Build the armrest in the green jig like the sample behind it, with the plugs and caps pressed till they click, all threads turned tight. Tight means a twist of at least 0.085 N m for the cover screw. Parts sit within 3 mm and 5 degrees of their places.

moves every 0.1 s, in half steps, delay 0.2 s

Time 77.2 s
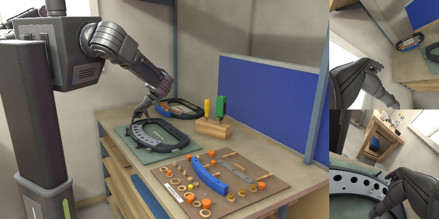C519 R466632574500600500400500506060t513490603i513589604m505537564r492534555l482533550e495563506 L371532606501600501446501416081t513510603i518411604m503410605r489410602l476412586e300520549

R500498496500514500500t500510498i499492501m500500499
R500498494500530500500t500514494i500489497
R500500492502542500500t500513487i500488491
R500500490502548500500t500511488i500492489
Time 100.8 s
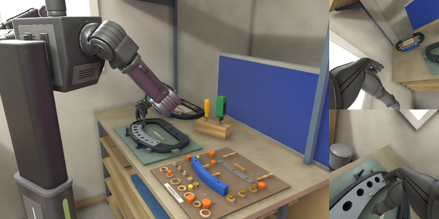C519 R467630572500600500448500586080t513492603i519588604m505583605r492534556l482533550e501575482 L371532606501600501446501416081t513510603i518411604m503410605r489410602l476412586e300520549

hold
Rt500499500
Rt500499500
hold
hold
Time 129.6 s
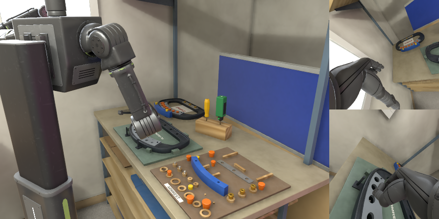C519 R461634565498598522503478598000t529533578i515539604m505537563r491534555l482532551e480591460 L371532606501600500446501416081t513510603i518411604m503410605r489410602l476412586e300520549

R502512492518550505500t501499501e421514477
R502514494518546505500t501499501e427510483
R500520494514534503500t501499501e442506490
R500524494t501499501e460504496
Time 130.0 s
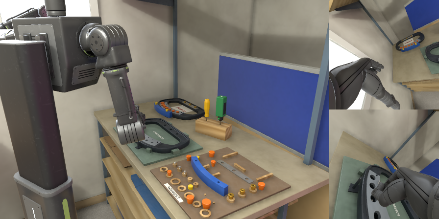C519 R462636565502595532531469590000t530532579i515539604m505537563r491534555l482532551e467593456 L371532606501600501446501416081t513510603i518411604m503410605r489410602l476412586e300520549

R500522496t501499501
Rt501499501
hold
Rt501499501
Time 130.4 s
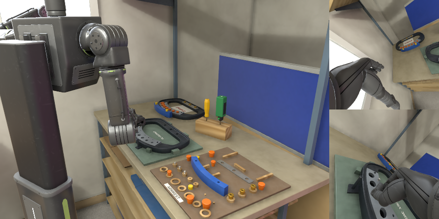C519 R462639565504594534537467587000t531531580i515539604m505537563r491534555l482532551e462594455 L371532606501600501446501416081t513510603i518411604m503410605r489410602l476412586e300520549

hold
Rt501499501
R500496496t511493507
R500486498
R500476498t511492506
R500470498t511491504
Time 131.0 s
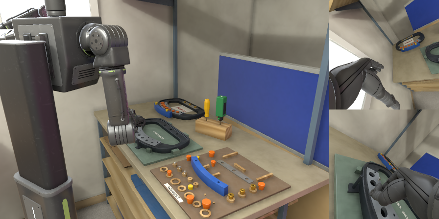C519 R462639565504594534537467587000t539526586i515539604m505537563r491534555l482532551e462594455 L371532606501600501446501416081t513510603i518411604m503410605r489410602l476412586e300520549

R500472498t512490503
R502480498t511490502
R502488498t509490502
Rt507490501
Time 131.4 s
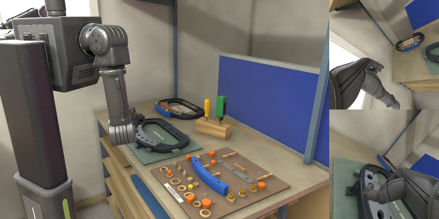C519 R462635565504594534537467587008t551517591i515539604m505537563r491534555l482532551e463594455 L371532606501600501446501416081t513510603i518411604m503410605r489410602l476412586e300520549

Rt507489500
Rt506488499
Rt506488497
Rt502494500
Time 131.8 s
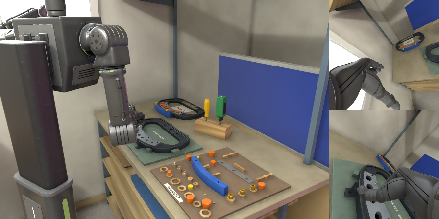C519 R462634565504594534537467587021t560505592i515540604m505537563r491534555l482532551e463594455 L371532606501600501446501416081t513510603i518411604m503410605r489410602l476412586e300520549

Rt506490495
Rt506492494
Rt507492493
Rt509496491
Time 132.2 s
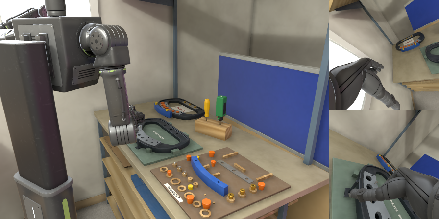C519 R462634565504594534537467587033t566493589i515540604m505537563r491534555l482532551e463594455 L371532606501600501446501416081t513510603i518411604m503410605r489410602l476412586e300520549

Rt510499491
Rt510502490
Rt509503491
Rt507503493
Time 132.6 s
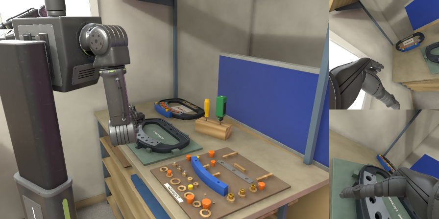C519 R462634565504594534537467587037t577488578i515540604m505537563r491534555l482532551e463594455 L371532606501600501446501416081t513510603i518411604m503410605r489410602l476412586e300520549

Rt505502495
Rt505503494
Rt507504492
Rt507504491
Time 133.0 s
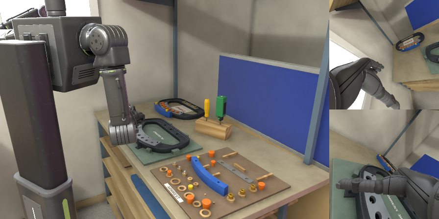C519 R462634565504594534537467587034t585491569i515540604m505537563r491534555l482532551e463594455 L371532606501600501446501416081t513510603i518411604m503410605r489410602l476412586e300520549

Rt505503493
Rt506504490
R500500496t506505489
R500510496t505505489
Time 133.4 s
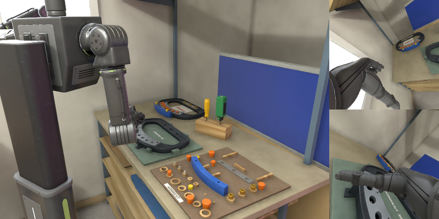C519 R462634565504594534537467587029t593496559i515540604m505537563r491534555l482532551e463594455 L371532606501600501446501416081t513510603i518411604m503410605r489410602l476412586e300520549

R500522496t505505489
R500530498t504505490
R500532498
R500524498t503505490
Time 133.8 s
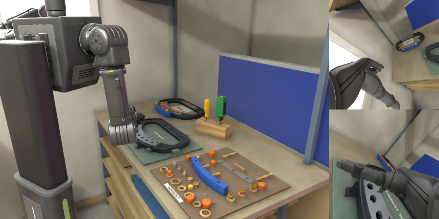C519 R462637565504594534537467587023t600502545i515540604m505537563r491534555l482532551e463594455 L371532606501600501446501416081t513510603i518411604m503410605r489410602l476412586e300520549

Rt503506489
hold
hold
Rt500500498
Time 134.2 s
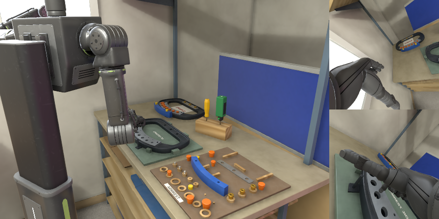C519 R462640565504594534537467587017t603508534i515540604m505537563r491534555l482532551e462594455 L371532606501600501446501416081t513510603i518411604m503410605r489410602l476412586e300520549

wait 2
R500504498
R500508498
R500512498
R502512498
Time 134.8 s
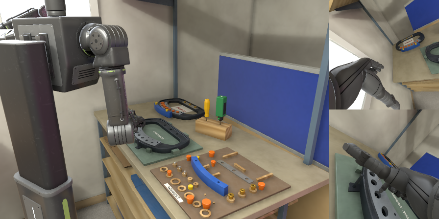C519 R462640565504594534537467587016t603509531i515540604m505537563r491534555l482532551e462594455 L371532606501600501446501416081t513510603i518411604m503410605r489410602l476412586e300520549

R502514496
R502514496
R500514498
R500514498
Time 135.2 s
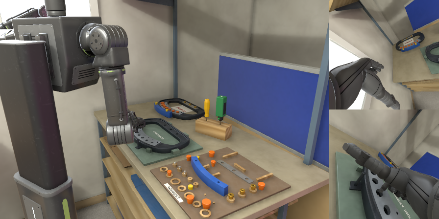C519 R462642565504594534537467587016t603509531i515540604m505537563r491534555l482532551e461594456 L371532606501600501446501416081t513510603i518411604m503410605r489410602l476412586e300520549

R500514498
R500514498
R500512498
R500512498
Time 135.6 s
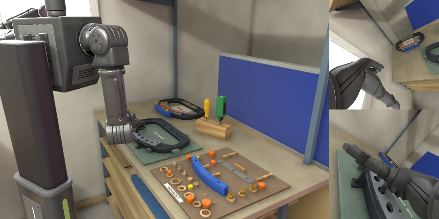C519 R462645565504594534537467587016t603509531i515540604m505537563r491534555l482532551e460594456 L371532606501600501446501416081t513510603i518411604m503410605r489410602l476412586e300520549

hold
hold
R500502498
hold
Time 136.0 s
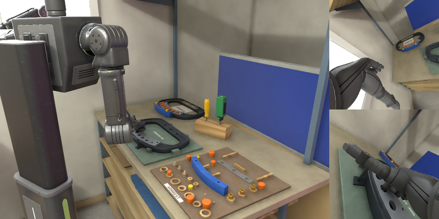C519 R462646565504594534537467587016t603509531i515540604m505537563r491534555l482532551e459594457 L371532606501600501446501416081t513510603i518411604m503410605r489410602l476412586e300520549

hold
hold
R500498494
R500498492
hold
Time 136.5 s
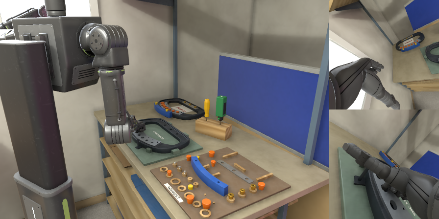C519 R462647565504594534537467587016t603509531i515540604m505537563r491534555l482532551e459594457 L371532606501600501446501416081t513510603i518411604m503410605r489410602l476412586e300520549

hold
hold
hold
hold
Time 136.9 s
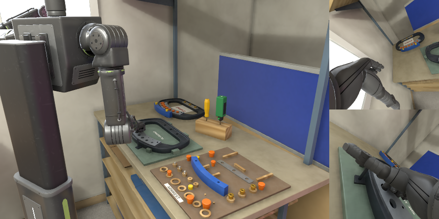C519 R462647564504594534537467587016t603509531i515540604m505537563r491534555l482532551e459594456 L371532606501600501446501416081t513510603i518411604m503410605r489410602l476412586e300520549

R500500496
hold
hold
hold
hold
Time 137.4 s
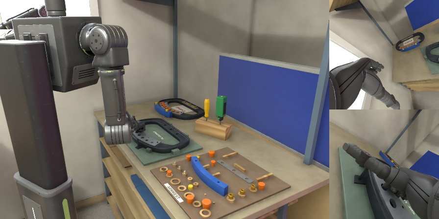C519 R462647564504594534537467587016t603509531i515540604m505537563r491534555l482532551e459594456 L371532606501600501446501416081t513510603i518411604m503410605r489410602l476412586e300520549

hold
R500498496
hold
hold
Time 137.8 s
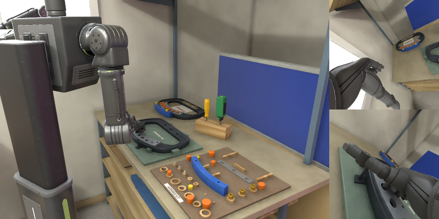C519 R462647564504594534537467587016t603509531i515540604m505537563r491534555l482532551e459594456 L371532606501600501446501416081t513510603i518411604m503410605r489410602l476412586e300520549

hold
hold
hold
hold
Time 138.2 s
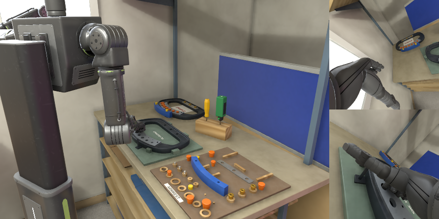C519 R462647564504594534537467587016t603509531i515540604m505537563r491534555l482532551e459594456 L371532606501600501446501416081t513510603i518411604m503410605r489410602l476412586e300520549

hold
R498498496
hold
hold
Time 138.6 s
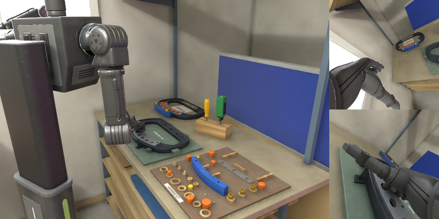C519 R461647564504594534537467587016t603509531i514540604m505537563r491534555l482532551e459594456 L371532606501600501446501416081t513510603i518411604m503410605r489410602l476412586e300520549

R500500496
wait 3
R500498496
hold
hold
R500500496
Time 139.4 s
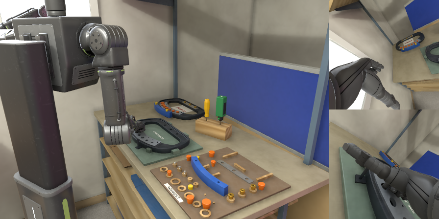C519 R461647563504594534537467587017t603509531i514541605m505537563r491534555l482532551e459594455 L371532606501600501446501416081t513510603i518411604m503410605r489410602l476412586e300520549

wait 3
R500498496
R500494496
R500490496
R500486496
R500484496
R500482496
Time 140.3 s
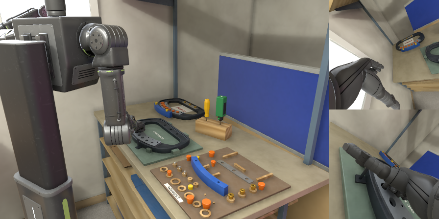C519 R461646563504594534537467587017t603509531i514541605m505537563r491534555l482532551e459594455 L371532606501600501446501416081t513510603i518411604m503410605r489410602l476412586e300520549

R500482496
R500484494
R500486494e508500494
R500488492e508500494
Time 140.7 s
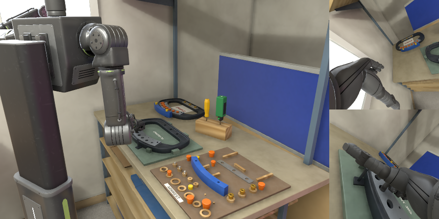C519 R461644563504594534537467587016t603509531i514540605m505537563r491534555l482532551e460594454 L371532606501600501446501416081t513510603i518411604m503410605r489410602l476412586e300520549

R498490492e506500494
R498490492e502500494
R498492492e500500494
R498492492e500500494
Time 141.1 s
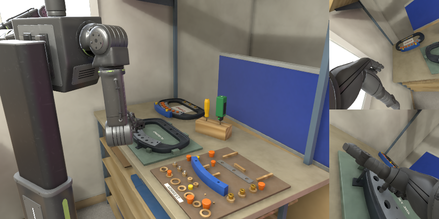C519 R461642562504594534537467587016t603509531i514540605m505537563r491534555l482532551e461594453 L371532606501600501446501416081t513510603i518411604m503410605r489410602l476412586e301520549

R498494492e498498494
R498494492e498498494
R498496492e498498494
R498498492e498500494
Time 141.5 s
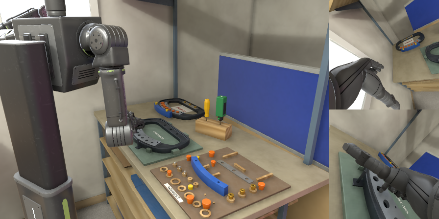C519 R461641561504594534537467587016t603509531i514540605m505537563r491534555l482532551e461594452 L371532606501600501446501416081t513510603i518411604m503410605r489410602l476412586e300520549

R498498490e498500494
R498498490e498500494
R498498490e498500494
Re498500496
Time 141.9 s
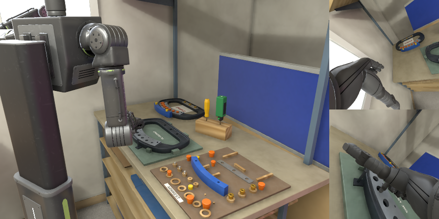C519 R460641560504594534537467587016t603509531i514540605m505537563r491534555l482532551e461594451 L371532606501600500446501416081t513510603i518411604m503410605r489410602l476412586e300520549

hold
hold
hold
R504496506
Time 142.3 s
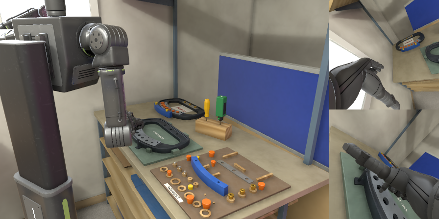C519 R460640559504594534537467587016t603509531i514540605m505537563r491534555l482532551e461594450 L371532606501600501446501416081t513510603i518411604m503410605r489410602l476412586e300520549

R505494514
R509496522
R511500526
R509506520
R506512512
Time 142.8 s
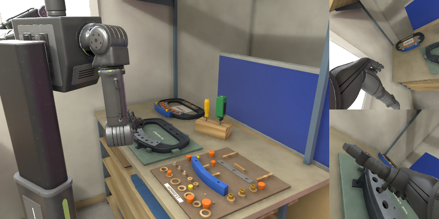C519 R461640563504594534537467587016t603509531i514540605m505537563r491534555l482532551e461594453 L371532606501600501446501416081t513510603i518411604m503410605r489410602l476412586e300520549

R502518504
R502522500
R500522498
R500522498
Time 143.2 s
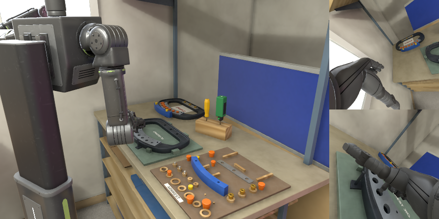C519 R462643564504594534537467587016t603509531i514540605m505537563r491534555l482532551e461594455 L371532606501600501446501416081t513510603i518411604m503410605r489410602l476412586e300520549

R500522498
R500520496
R498514494
R498508490
